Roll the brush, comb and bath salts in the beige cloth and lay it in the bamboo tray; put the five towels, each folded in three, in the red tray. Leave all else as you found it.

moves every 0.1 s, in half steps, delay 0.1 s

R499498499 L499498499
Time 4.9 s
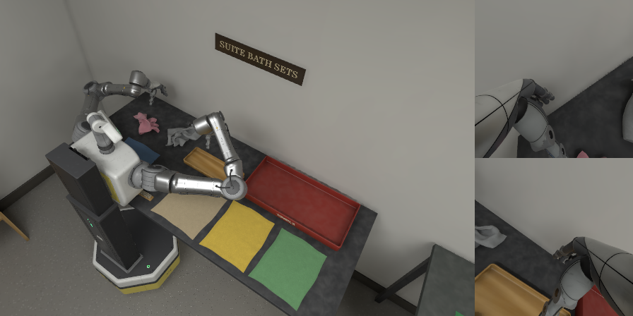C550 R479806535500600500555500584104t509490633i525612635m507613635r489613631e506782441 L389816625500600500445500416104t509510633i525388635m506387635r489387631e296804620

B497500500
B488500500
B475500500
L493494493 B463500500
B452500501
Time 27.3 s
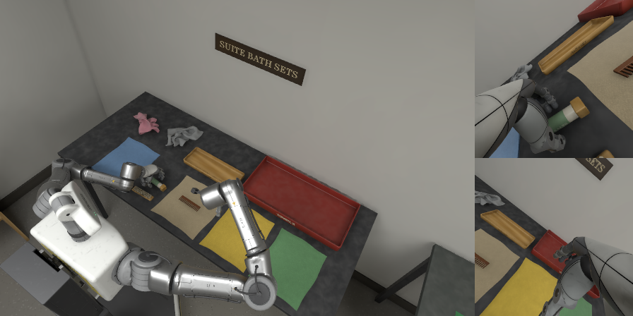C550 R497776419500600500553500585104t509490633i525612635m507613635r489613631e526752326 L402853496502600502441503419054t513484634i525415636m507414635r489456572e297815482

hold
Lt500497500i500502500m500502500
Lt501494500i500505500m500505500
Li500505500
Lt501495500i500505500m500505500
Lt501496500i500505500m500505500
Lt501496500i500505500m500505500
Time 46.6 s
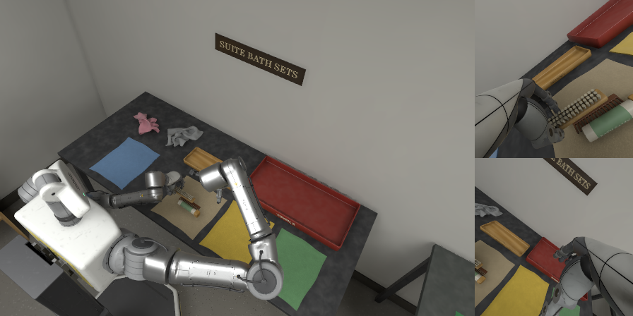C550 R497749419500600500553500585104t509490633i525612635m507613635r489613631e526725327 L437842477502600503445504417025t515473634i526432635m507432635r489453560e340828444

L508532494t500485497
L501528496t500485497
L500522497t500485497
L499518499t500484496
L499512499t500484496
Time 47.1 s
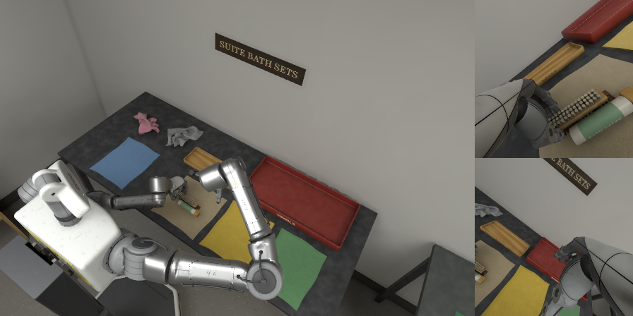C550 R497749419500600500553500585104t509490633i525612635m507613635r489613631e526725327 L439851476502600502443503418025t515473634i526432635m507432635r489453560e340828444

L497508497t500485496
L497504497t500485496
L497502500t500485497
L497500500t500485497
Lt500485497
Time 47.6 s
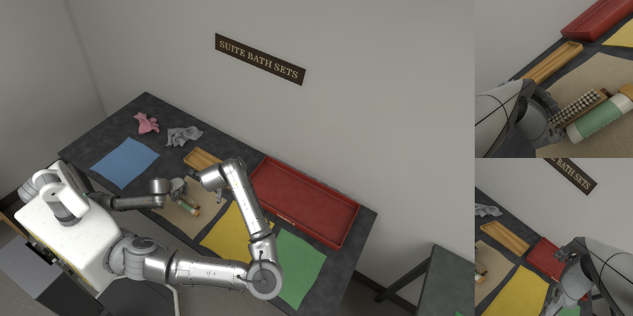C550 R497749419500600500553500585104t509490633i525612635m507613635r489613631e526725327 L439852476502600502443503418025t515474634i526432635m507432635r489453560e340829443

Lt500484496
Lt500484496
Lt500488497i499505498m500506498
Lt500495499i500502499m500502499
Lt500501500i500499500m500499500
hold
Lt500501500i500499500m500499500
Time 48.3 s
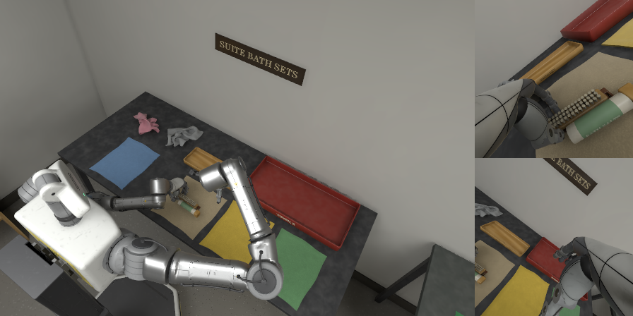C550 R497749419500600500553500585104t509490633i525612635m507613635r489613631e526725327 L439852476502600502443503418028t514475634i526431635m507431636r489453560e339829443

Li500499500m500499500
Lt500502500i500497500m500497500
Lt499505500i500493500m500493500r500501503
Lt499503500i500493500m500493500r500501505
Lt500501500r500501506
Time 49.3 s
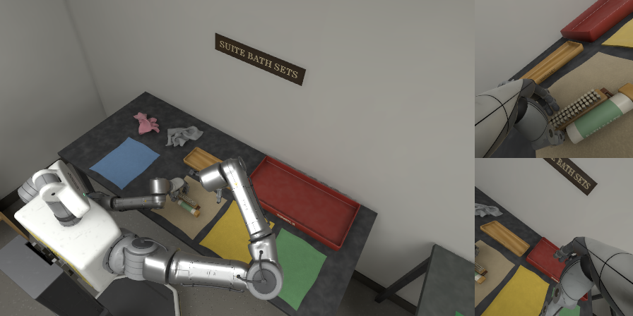C550 R497749419500600500553500585104t509490633i525612635m507613635r489613631e526725327 L439852476502600502443503418038t514477634i526422635m507422636r489456570e339829443

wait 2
Rr500493501
Rr499465497
Ri501500500r500435471
Rr500443448
Rr503470446
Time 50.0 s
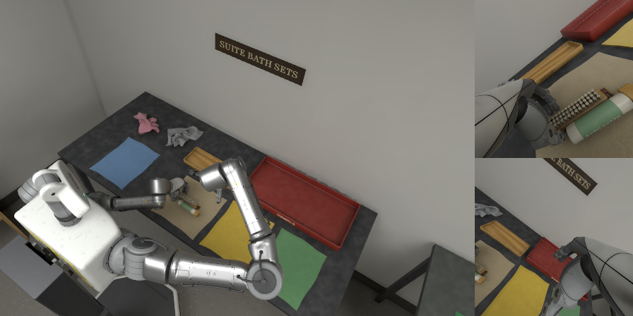C550 R497749419500600500553500585104t509490633i525612635m507613635r487559616e526725327 L439852476502600502443503418038t514477634i526422635m507422636r489457571e339829443

Rr501494468
hold
hold
hold
R493500502502500504500
R486504509504502510500
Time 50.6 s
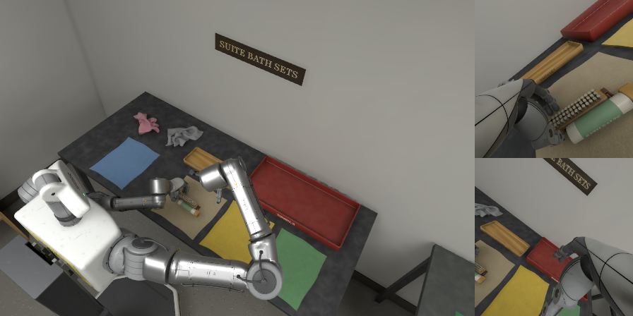C550 R497749419500600500553500585104t509490633i526612635m507613635r489543572e526725327 L439852476502600502443503418038t514477634i526422635m507422636r489457571e339829443

R478510517507502518500e502510504
R469516526511504527500e501510501
R463518533514506535500e502516504
R454518539515510545500e503518503
R449516545518514553500e502520504
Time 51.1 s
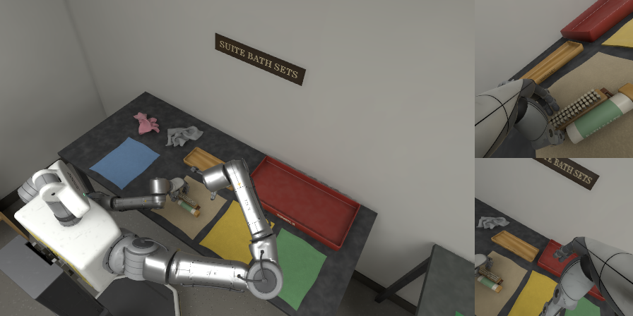C550 R489753426477597509555506583104t509490633i526612635m507613635r489543572e527728327 L439852476502600502443503418038t514477634i526422635m507422636r489457571e339829443

R446512548518518562500e503524500
R446508551519522573500e501532501
R452500556517528583500e503534497
R463494559518536592500e501542496
R479486563516542599500e501542493
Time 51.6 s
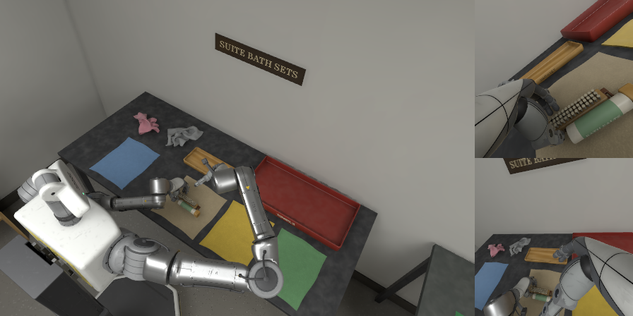C550 R475754440429563531560532574104t509490633i526612635m506613635r489543572e528735328 L439852476502600502443503418038t514477634i526422635m507422636r489457571e339829443

R497482564514548607500e500542494
R513474562511550616500e499550501
R520462558511548627500e499562504
R520446549512544641500
R522438538511540654500
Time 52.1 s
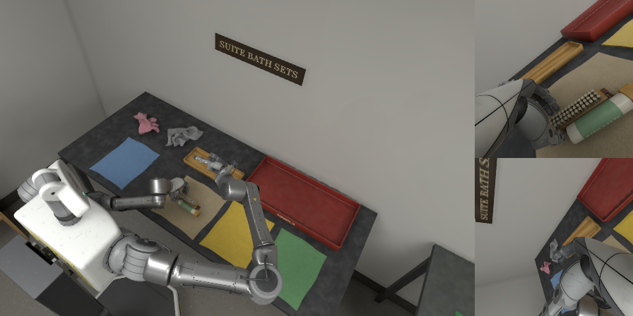C550 R475744457424486563535573559104t509490633i526612635m506613635r489543572e527745328 L439852476502600502443503418038t514477634i526422635m507422636r489457571e339828443

R535442527508536665500 L497498500
R554466516507530670500
R572504508503528671500e474610530
R581548500500530671500e469604523
R573586493498532667500e464602523
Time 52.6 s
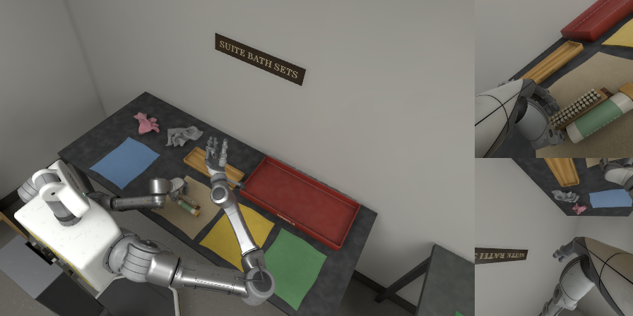C550 R495734464533440573439545565104t509490633i526612635m506613635r489543572e523773335 L439853476502600502443503418038t514477634i526422635m507422636r489457571e339829443

R558622486495534661500e458602521
R536644477492536653500e452596518
R511656466491538643500e449590512
R485658458487540632500e448582511
R465652453484542618500e449574512
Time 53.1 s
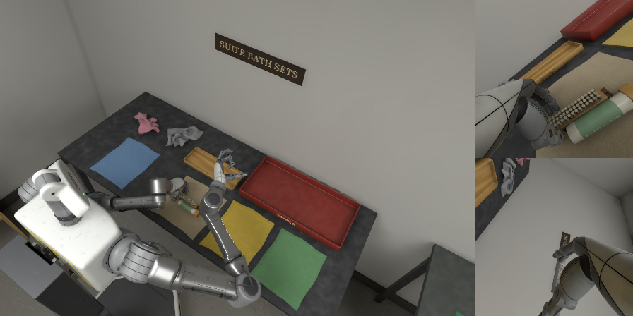C550 R508768459579525556452469582104t509490633i526612635m506613635r489543572e513792337 L439853476502600502443503418038t514477634i526422635m507422636r489457571e339829443

R448638447481542607500e449566512
R438622443478542592500e451558511
R432604444476540580500e454548511
R431588445476536568500e458542509
R437570448477530556500e463536506
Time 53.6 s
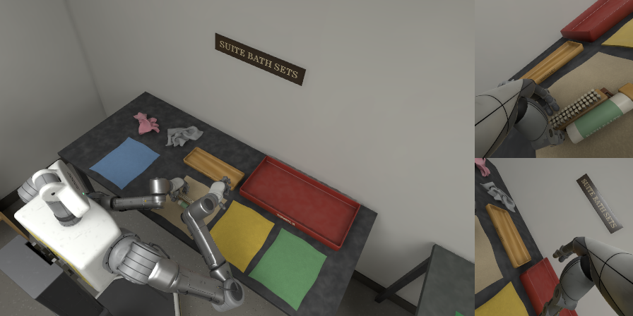C550 R494805444537590523518469593104t509490633i526612635m506613635r489543572e500809338 L439852476502600502443503418038t514477634i526422635m507422636r489457571e339829443

R444554455480526544500e469530506
R452540463481522534500e473522508
R463526470485516524500e480516506
R474516478489510517500e487510505
R486508489495506509500e496506504
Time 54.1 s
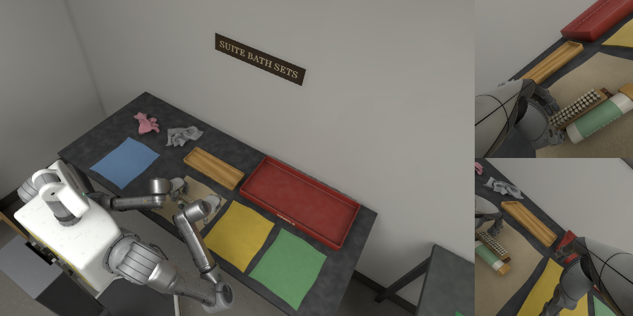C550 R480820433504600503545496589104t509490633i526612635m506613635r489543572e492816338 L439852476502600502443503418038t514477634i526422635m507422636r489457571e339829443

hold
hold
hold
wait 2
R497498497
R496496499
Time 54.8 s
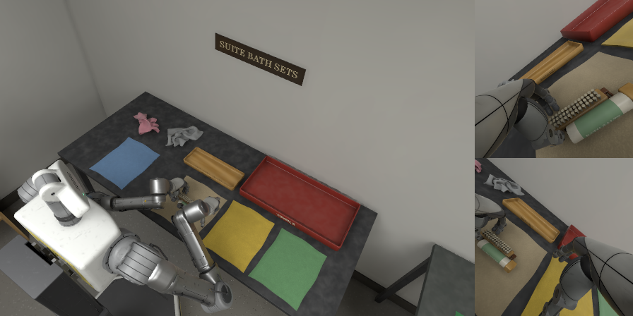C550 R478821431500600500548500588104t509490633i526612635m506613635r489543572e491817338 L439853476502600502443503418038t514477634i526422635m507422636r489457571e340829443

R496496499
hold
hold
R497500497t501505501i500497501m500497500 L499494499t500498500m500501500
R496502499t501508501i500493501m500494500 L499490499t501494499i499502500m500503499r500500499
R494504500t502510500i500490500m500491500 L499484499t500498500i500501500m500502500r500499500
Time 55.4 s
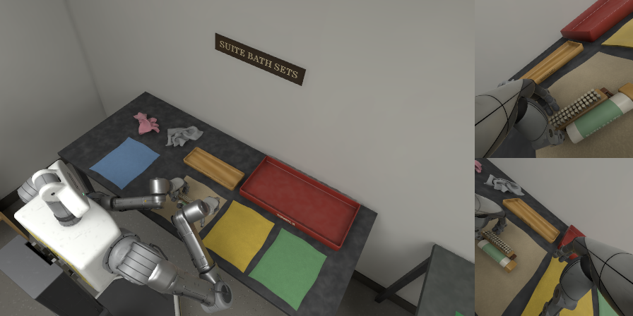C550 R478821431500600500548500588104t509491633i526612635m506612635r489543572e491817338 L439852476502600502443503418038t514476634i526422635m507423636r489457571e340829443

R493506499t502510500i500490499m500490500 L497480500i500502500
R490508499t502510500i500491499m500489500 L496476502r500500501
R489512500t502510500i500491500m500489500 L494472500
R487516499501500499500t502510500i500490500m500489500 L494470500
R484520499t502511500i500490500m500489500 L494472500
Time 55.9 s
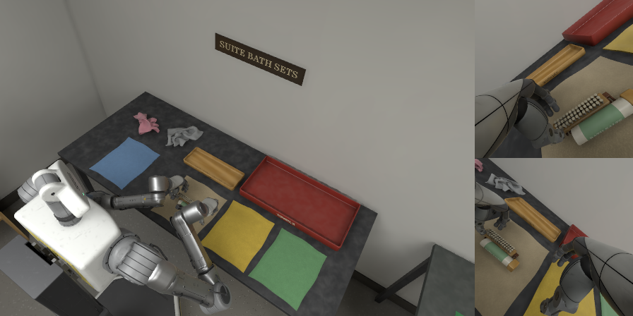C550 R477823431500600500548500588073t511507634i526596635m506596635r489543572e490818337 L439847476502600502443503418033t514474634i526425635m507425636r489456572e341828444

R482524496t502510500i500489500m500489500 L492478500
R480526498503500500500t502510500i500489500m500489500 L487486499e493496510
R477528498t501509500i500490500m500490500 L479494493500502500500
R474532498t500508499i499496500m500495499r500500499 L467498485
R470534496501502499500t500498500i500499500m500499500 L453500474500502500500
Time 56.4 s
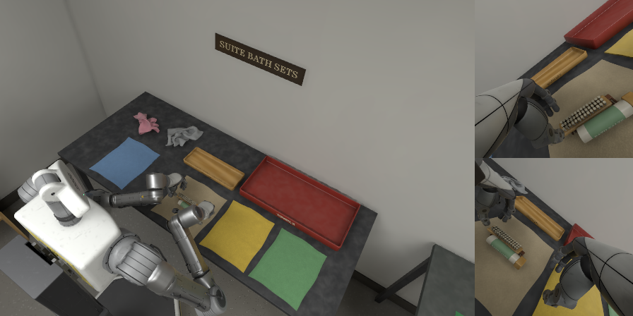C550 R472830431501600502548498588040t514523634i526579635m506579635r489543572e485821334 L436843476502600502443503418033t514474634i526425635m507425636r489457572e339828445

R470536496t500498500i500498500m500498500 L445498467500502500500
R469538495t500502500i500498500m500499500 L444498463500502500500
R472536495t501519496i499491498m500492497r500500498 L448500464500504500500
R474534495t500500501i500499500m501499500r500500501 L460502467
R477530495501502499500t499500500i500499500r500500501 L468504470e470502488
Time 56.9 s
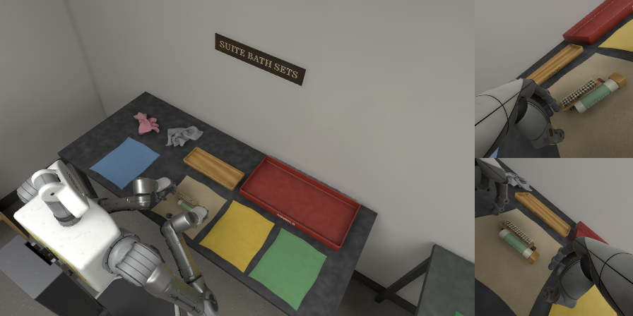C550 R465841430501600502548498587023t516533632i525572634m506573634r489543570e477825329 L422843467503600503441504420033t514474634i526425635m507425636r489457572e325831438

R480528495t498492502i501504501 L475508474
R480526495 L477514475499502501500
R482522496 L480518478
R483520495 L484520479
R486518495 L488520483500502500500
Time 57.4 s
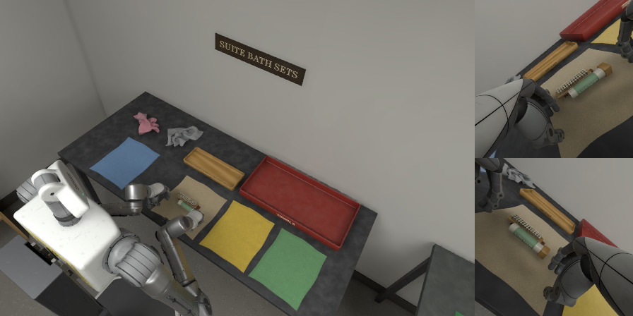C550 R460847429502600503549497587033t515526634i526575635m507575635r489543571e473827327 L417846461503600502440503420033t514474634i526425635m507425636r489457572e320832435

R490514496 L490518488
R493510496 L491516492
R493506496 L493512493
R494504497 L496508493
R496504499 L497506494
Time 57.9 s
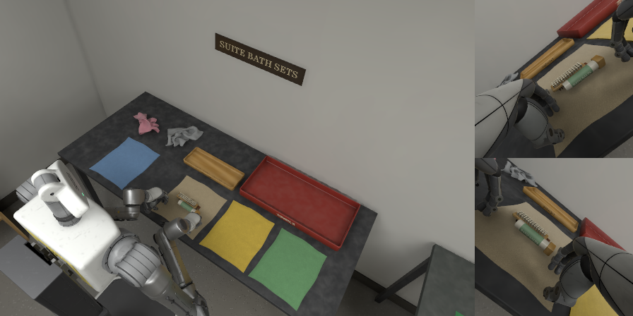C550 R458851428502600503549497587033t514526634i526575635m507575635r489543571e471828325 L414850458503600502439503421033t514474634i526425635m507425636r489457572e316832432

Re508498500
hold
hold
hold
R499502499 L499502499
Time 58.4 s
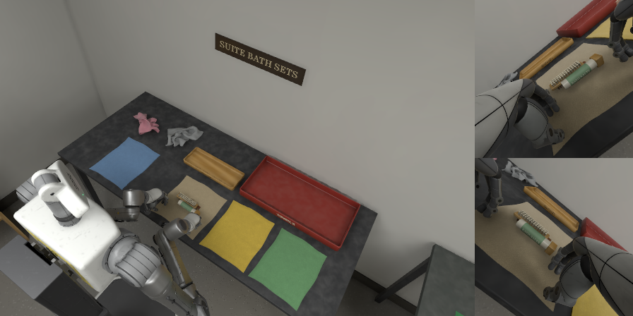C550 R457852428502600503549497587033t514526634i526575635m507575635r489543571e471828325 L414851457503600502439503421033t514474634i526425635m507425636r489457572e315832431

R499506499 L499508499
R499510499 L499512499
R499512499 L499514499
R499512499 L499512499
R499508499 L499508499
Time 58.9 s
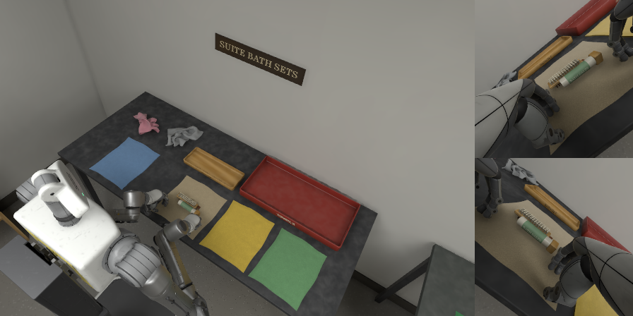C550 R457854428502600503549497587033t514526634i526575635m507575635r489543571e471828324 L414854457503600502439503421033t514474634i526425635m507425636r489457572e314832430

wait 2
R500502500
Rt500499500
Rt500502500i500499500m500499500 L500502500t500498500i500501500m500502500
R500502500t501505500i500496500m500495500 L501502501t501494500i500505500m500506500
R502502504 L502502504
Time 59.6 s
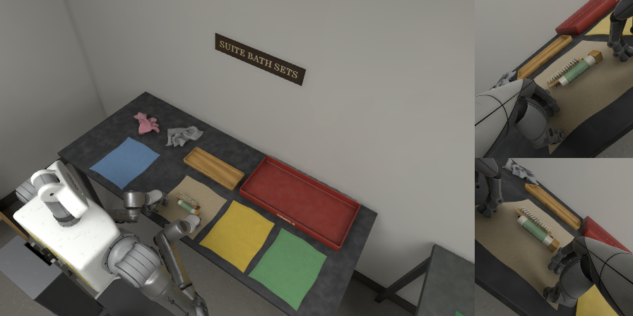C550 R457855428502600503549497587032t515526634i526575635m507575635r489543571e471828324 L414855457503600502439503421032t515474634i526425635m507426636r489457572e314832430

R503502506t501505500i500496500m500495500 L502502504t501495500i500505500m500506500
R503502506t501504500i500495500m500495500 L502502504t501495500i500505500m500506500
R502502504t501504500m500495500 L503502503i500505500m500506500
R502502504t501504500i500495500m500495500 L504502504t501495500i500505500m500506500
R503502503t501504500i500495500m500495500 L503502506t501495500i500505500m500506500
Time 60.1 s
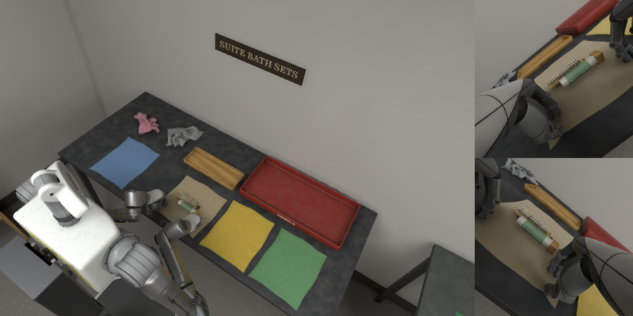C550 R458855429502600503549497587017t516533634i526567635m507565635r489543571e471828325 L415855459503600502439503421014t516465634i526434635m507436636r489457572e315832431

R503502503t501504500i500495500m500495500 L503502506t501495500i500505500m500506500
R502502504t501504500i500495500m500495500 L503502503t501495500i500505500m500506499
R503500506t501504500i500495500m500495500 L503502503t501496500i500505500m500506499
R503500506t501504500i500495500m500495500 L503502503t501496500i500506500m500506500
R502500504t501504500i500495500m500495500 L502502504t501496500i500506500m500505500
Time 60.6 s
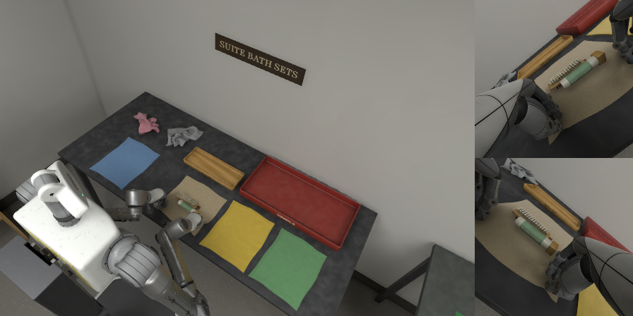C550 R459855431502600503549497587004t517539634i526560636m507558635r489543571e471828326 L416855460503600502439503421000t517459634i526441636m507445635r489457572e316832432

Rt501504500i500494500m500495500 L501502501t501496500i500506499
R500500500t501504500i500494499m500495500 L500502500t501495500i500505499
Rt501504500i499494499 Lt501494500
Rt501504500 Lt501493499i499503499
Rt501505500 Lt501488496i498505498m499506497r500500499
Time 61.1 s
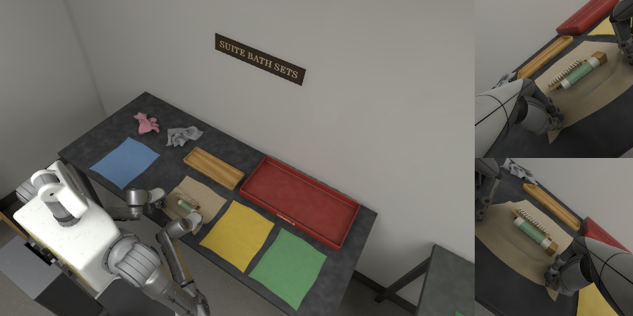C550 R459855431502600503549497587000t517543635i526553635m507552636r489543571e472828326 L416854460503600502439503421000t517456636i527446636m507447636r489457572e316832432

Rt501506500 Lt503472488i495513495m498514493r500500497
Rt501507499 Lt506459477i493520490m497520487
Rt502518493i497492497m498491495r500500499 Lt506457475i492522489m497521486r500500497
Rt504533483i494484493m497484490r500500497 Lt505461476i492524488m498514490r500500497
Rt506543474i492477489m497478486 Lt505464477m499504497r500500497
